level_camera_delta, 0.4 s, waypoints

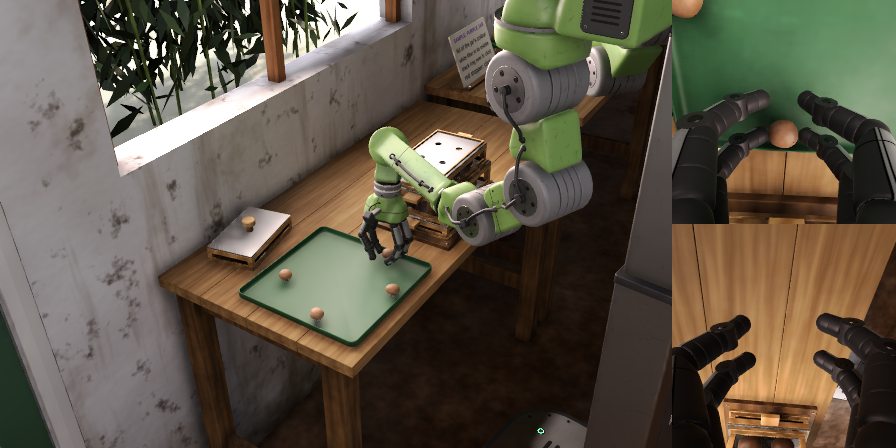R 438 830 1868, 0 100 0, 89 0 -46, 54, tips 18 -35 147, 18 35 146, -18 35 147, -18 -35 146. L 59 931 1330, -7 99 -10, -83 0 55, 22, tips 18 19 147, 18 -20 146, -18 -22 146, -18 21 147. Base. Camera 960, -3 54 84, 100 5 0

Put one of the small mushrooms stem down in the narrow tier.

R500500500500500500499t500500500i500500499m500500500r500500500 L500500500500500500488t500496498i500507497m500509497r500491497 B500500500
